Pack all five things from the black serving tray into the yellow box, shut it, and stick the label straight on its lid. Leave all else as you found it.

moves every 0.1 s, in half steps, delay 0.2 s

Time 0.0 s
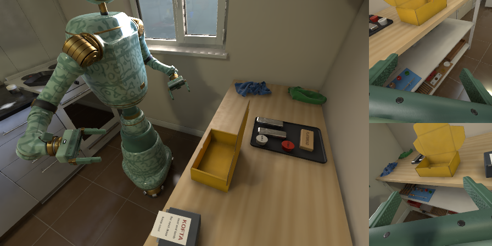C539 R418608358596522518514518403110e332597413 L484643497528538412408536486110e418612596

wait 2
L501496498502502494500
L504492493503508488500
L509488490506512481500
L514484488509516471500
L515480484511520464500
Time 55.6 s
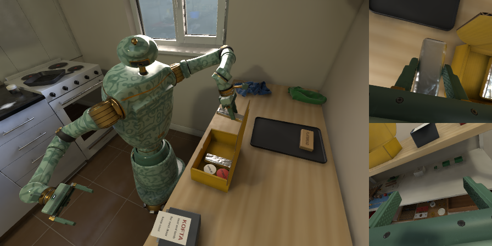C539 R389663327595522479474518405110e337640410 L553636422534593485459501409044e554582499

L459506398492502485500
L465520406494502486500
L473536421493502488500
L490554451
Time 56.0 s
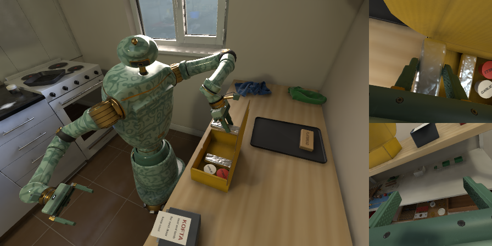C539 R389663327595522479474518405110e337640410 L544638400544588480458500409044e551581476

L500568479
L503570497498502499500
L502564501e504532495
L502552501
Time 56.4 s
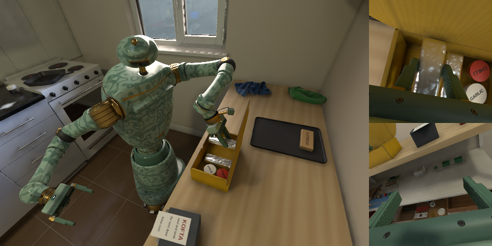C539 R389663327595522479474518405110e337640410 L541649388548585478458500409044e548587463

L502540501
L504532499
L504526499
L502514499
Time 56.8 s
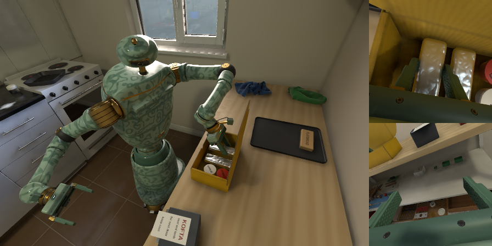C539 R389663327595522479474518405110e337639410 L541661388548584477457500410044e549594462

hold
hold
L500504500500500500509
hold
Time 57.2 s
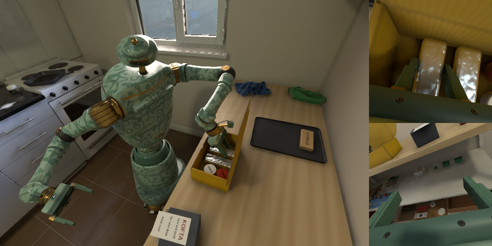C539 R389663327595522479475518405110e337639410 L542664388548584477457500410044e549596461

hold
hold
L499492502
L499468502
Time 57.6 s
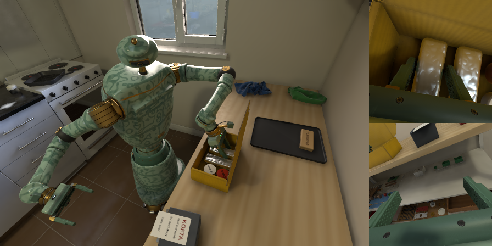C539 R389663327595522479475518405110e337640410 L542665388549584477457500410053e549596461

L499438502
L497412503
L497402510502502501507
L508418536503510503500
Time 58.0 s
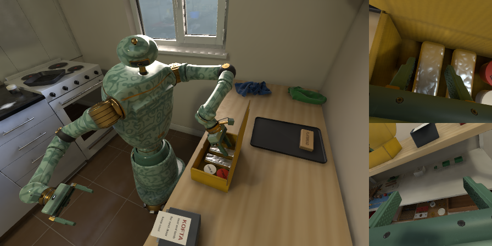C539 R389663327595522479475518405110e337640410 L542658388549584477457500410053e549592462

L522444565504518507509
L534472587505524510500
L540490596506528508509
L544500597506528508500
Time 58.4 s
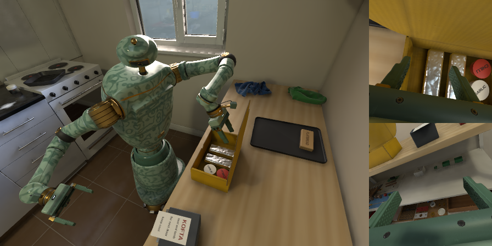C539 R389663327595522479475519405110e337640410 L544641395545586475450500413069e551583473

L549502594504528507503
L557502590503526505500
L564502588501524502500
L570502581499524502500
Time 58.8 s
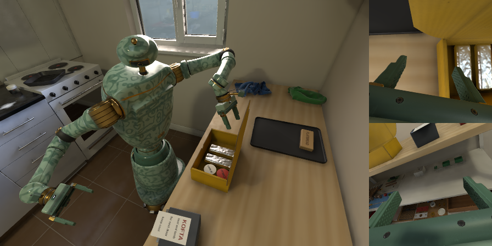C539 R389663327595522479475518405110e337640410 L553640415534589469433500426081e555586502

L576500575498524499500
L579500571497522497500
L581500570495520496500e469518568
L582498568493520496500
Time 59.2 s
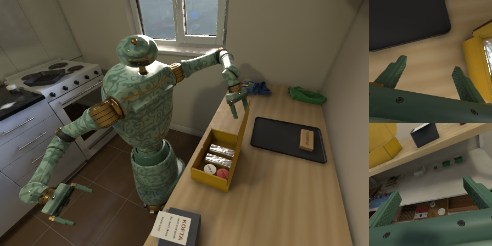C539 R389663327595522479475518405110e337640410 L568640433526589463421498439081e550592525

L583498566493520496500
L582500568495522496500
L582498568495522494500
L580498568493520494500
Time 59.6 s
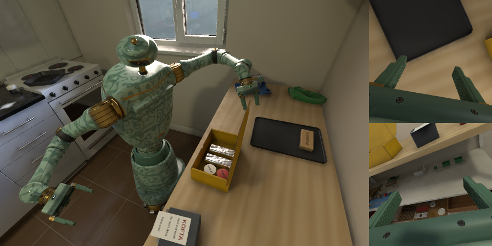C539 R389663327595522479475518405110e337639410 L586640447522587455412497452081e544596538

L580498568493520496500
L580500568495522496500
L580500568495522494500
L582500568495522494500
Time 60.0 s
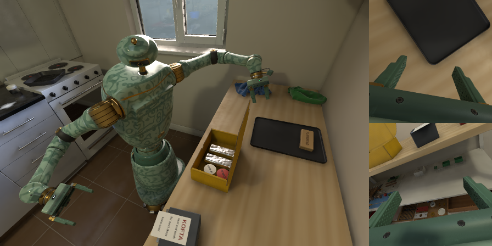C539 R389663327595522479475518405110e337639410 L604640462516584448406498467081e542599540

L579500565495520496500
L566500553495516496500
L552500543497512497500
L538500532499510496500
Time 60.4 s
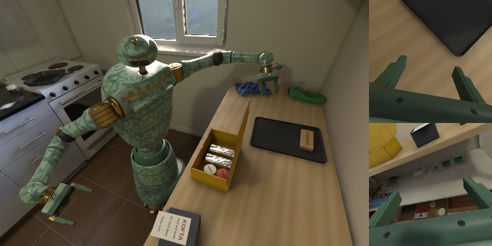C539 R389663327595522479475518405110e337639410 L621640477509581442401499483081e548599532

L520498516
L505500504
hold
L500500500500500500500
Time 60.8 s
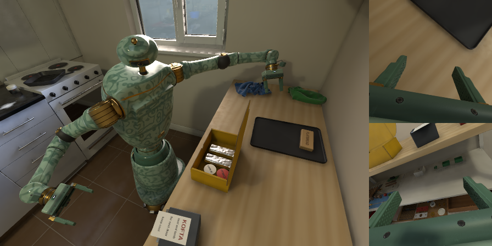C539 R389663327595522479474518405110e337639410 L629640483506579440400500490081e554599517

hold
hold
B500501499
B499505492
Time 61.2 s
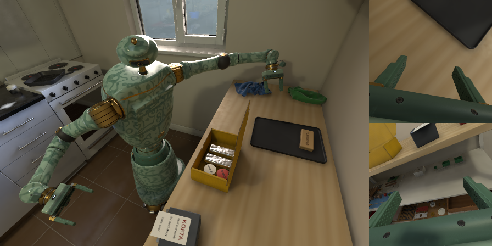C539 R389663327595522479474518405110e337639410 L630640483506580440400500490081e554599517

B498513482
B496521472
B495529461
B494536452
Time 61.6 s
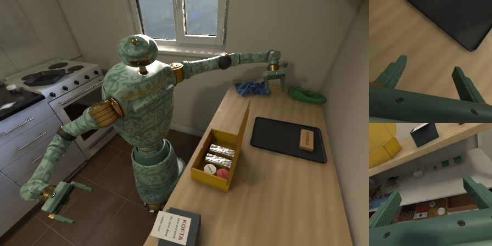C539 R387663330595522476472519406110e337639415 L631640480505580440400501493081e556599516

B493542444
B493546438
B493549434
B493551431
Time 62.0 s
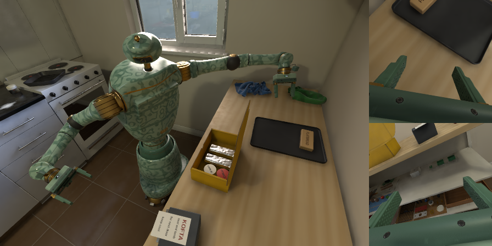C539 R376663349590522464459519411110e338639440 L639640464496580440400500507081e569599510

B493552431
B493550433
B493548436
B493544442
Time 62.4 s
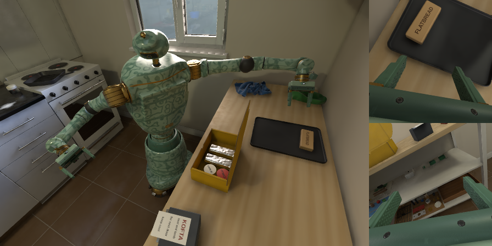C539 R365663379581522446442518421110e347639476 L646640439484580442404500527081e587599497

B494538448
B495532457
B495525467
B497516478
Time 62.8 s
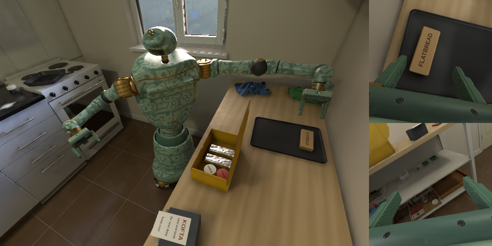C539 R361663407570522432429518432110e360639505 L647640416474580445410500543081e600599484

B498508489
hold
hold
hold
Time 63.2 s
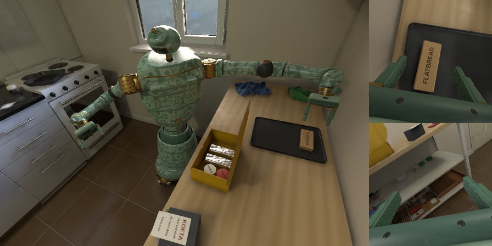C539 R360663418565522427424518437110e366639516 L647640406470580447413500550081e604599478

hold
L494526492500500500497
L486554485
L485568481500500500497
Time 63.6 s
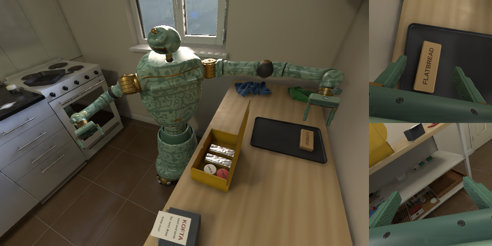C539 R360663418565522428424518437110e366639516 L647640406470580447413501550079e604599478

L486568483
L488558486500500500497
L493548489
L496540493
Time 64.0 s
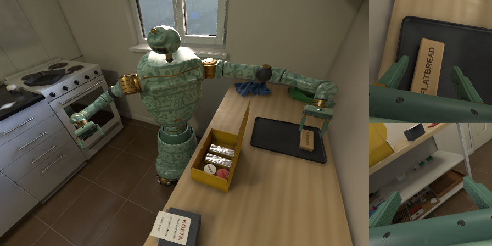C539 R360663418565522428424518437110e366639516 L643655402470580448413500550072e605605478

L495536494
L499522498
hold
L500498500
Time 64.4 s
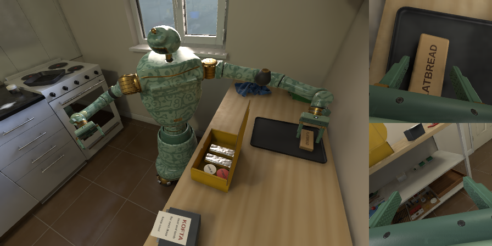C539 R360663418565522428424518437110e366639516 L642664401470580448413500550072e603610475

L500498500500500500497
hold
L500500500500500500497
L499498502
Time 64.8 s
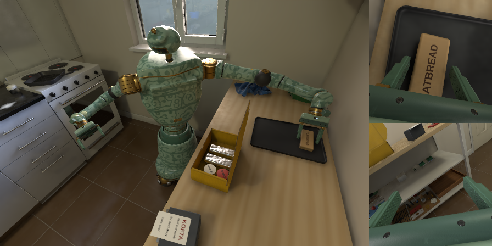C539 R360663418565522428424518437110e366639516 L642664401470580448413500550069e603610475

L499498502500500500497
hold
L500500500500500500497
hold
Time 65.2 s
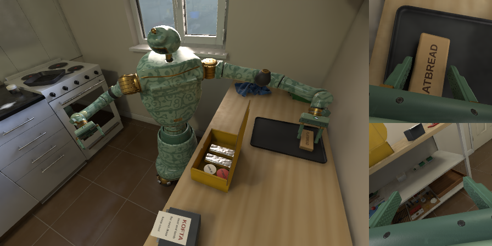C539 R360663418565522428424518437110e366639516 L642664401470580448413500550063e603610475

L500498500500500500497
hold
L500498500500500500497
hold
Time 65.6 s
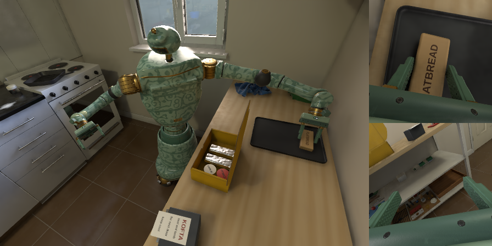C539 R360663418565522428424518437110e366639516 L642664401470580448413500550057e603610474

L499500502500500500497
hold
L500496500
L500476500500500500497
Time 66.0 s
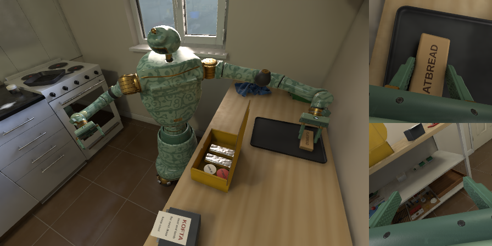C539 R360663418565522428424518437110e366639516 L642664401470580448413500550054e603610474

L500452500
L499436502
L498430501
L499428502
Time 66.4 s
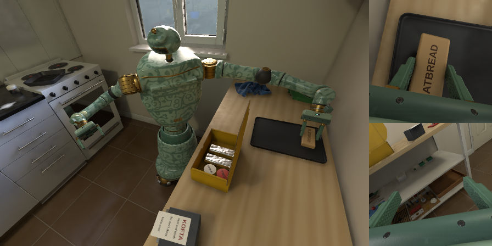C539 R360663418565522428424518437110e366639516 L642657401470580448413500550054e604608476

L500430500
L498434499
L498444499
L498466501
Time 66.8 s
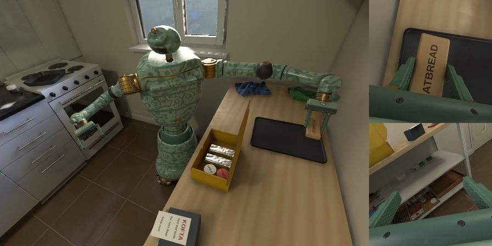C539 R360663418565522428424518437110e366639516 L643642401470580448413500550054e604601477

L499488502
hold
hold
hold
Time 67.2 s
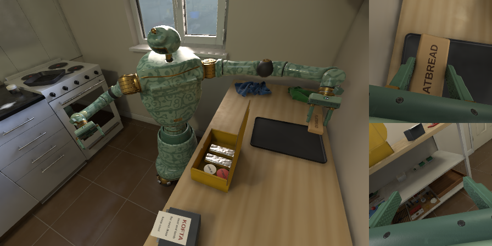C539 R360663418565522428424518437110e366639516 L642636401470580448413500550054e604597476

B500496504
B499490511
B499482520
B499474529
B499467537
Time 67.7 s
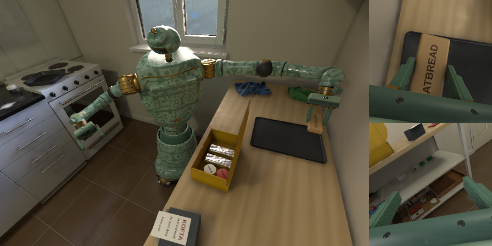C539 R360663416566522429425518436110e364639514 L642637403471580447413500548054e602597478

B498461543
B498455550
B499450556
B499446560
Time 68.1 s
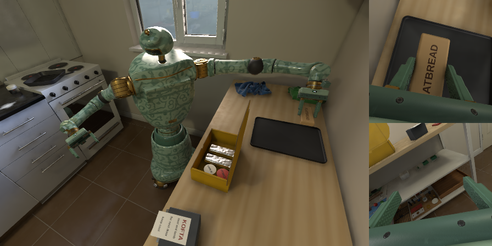C539 R358663402573522436432518429110e352639500 L640637418476580445408500539054e592597489

B499443564
B499440567
B499439568
B500439568
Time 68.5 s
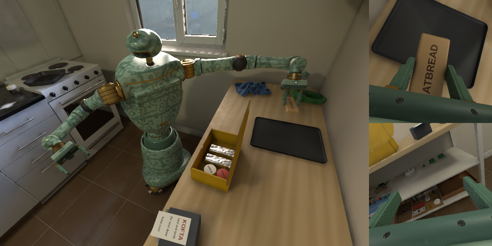C539 R357663377584522450446518418110e334639473 L632636444487580441402500522054e572597505

B500440567
B499442565
B499444562
B499448558
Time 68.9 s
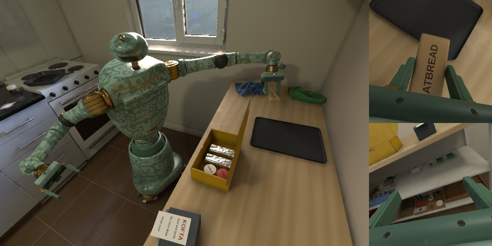C539 R362663349592522468464518409110e320639438 L617636470499580440400500502054e547597518

B498452553
B498458547
B499464540
B499471532
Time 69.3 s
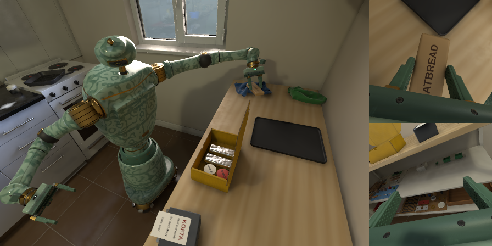C539 R370663327596522485481519404110e313639407 L601636491510580441401500484054e523597525

B499478524
B499486516
B500493508
hold
